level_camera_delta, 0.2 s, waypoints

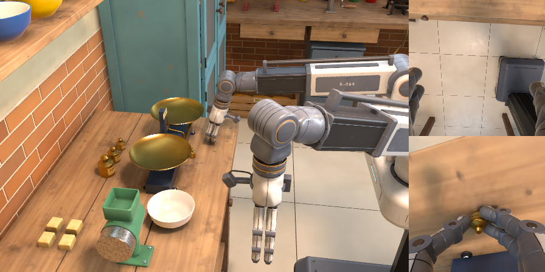R 20 875 1312, -20 98 8, -35 1 -94, 11, tips 0 -15 146, 12 12 147, -12 15 147. L 110 612 590, 0 100 0, 15 0 99, 126, tips 0 75 145, 12 -74 147, -12 -74 147. Camera 896, -1 55 83, 100 1 0

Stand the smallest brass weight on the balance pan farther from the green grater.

R500499501500500500489t500512495i500492497m500490497 L500500500
